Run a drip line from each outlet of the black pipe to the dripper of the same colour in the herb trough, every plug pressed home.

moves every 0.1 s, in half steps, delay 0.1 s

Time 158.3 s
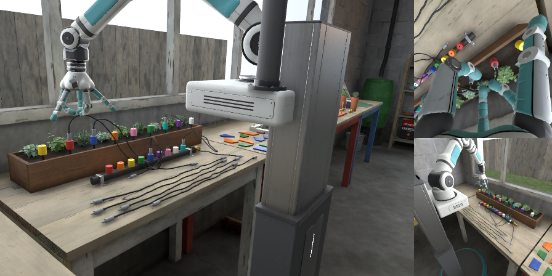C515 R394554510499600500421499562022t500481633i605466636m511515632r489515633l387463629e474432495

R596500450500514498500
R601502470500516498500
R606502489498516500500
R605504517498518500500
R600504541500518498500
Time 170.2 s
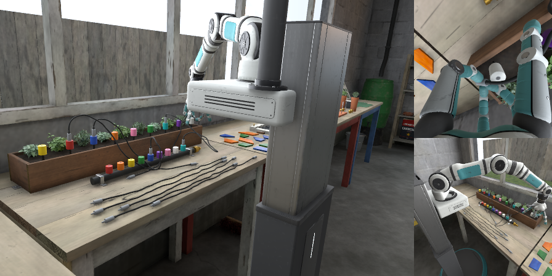C515 R487583650500600500421500561010t500487632i600467640m507510631r493512633l409471645e514471565

R502478498495506507500t500506496
R506472501492512513500r501493495
R508464501489518518500
R508462499486520522500
R505462497483520525500
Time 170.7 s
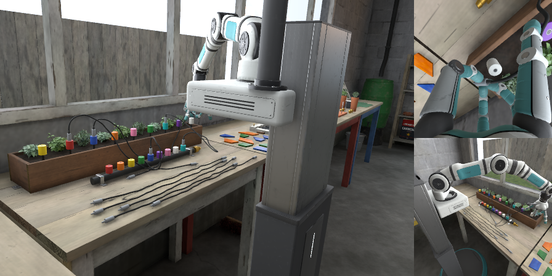C515 R487577650491599494426497567010t500487632i600467640m508511632r493511633l409471645e517470565

R501464494483522525500
R496470489483522525500
R490476486484522523500
R487486483484522523500t500505497m499495497
R485494483483522525500
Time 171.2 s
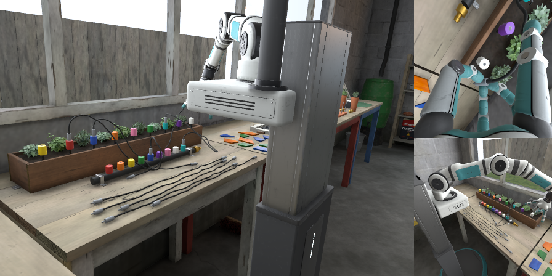C515 R486569649467593484442494581011t500487632i600467640m508511632r493511633l409471645e524470567

R487498483483520525500
R489502484483520525500
R490502486484522523500
R490500488484522523500
R494500491486518520500
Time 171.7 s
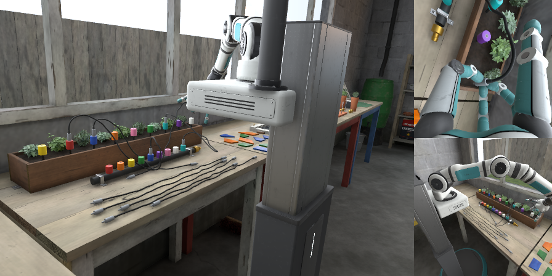C515 R481569645444580479461497592011t500487632i600467640m508511632r493511633l409471645e529472568

R496500491491512515500
R497500493494506509500
R499498496
hold
hold
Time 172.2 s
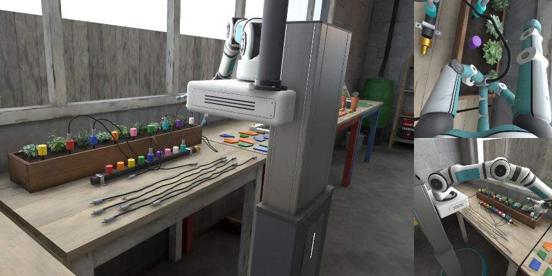C515 R480569644433571479470501595011t500487632i600467640m508511632r493511633l409471645e531474569

R501506496498500510500t500506496m499494496r500492495
R501516494496500520500
R501518494
R498510498499500506500
R499506496
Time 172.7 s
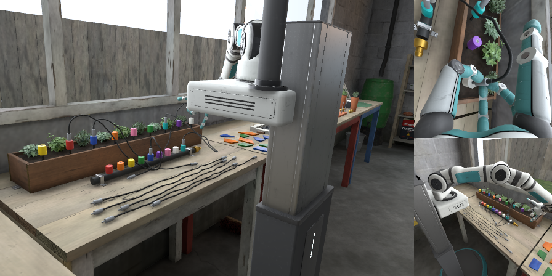C515 R480572644428565478470500595010t500487632i600467640m508511632r492511633l409471645e533479570

R501506496
R502502498503502492500
R506500499505500485500
R508498499506500481500
R510498500505500483500
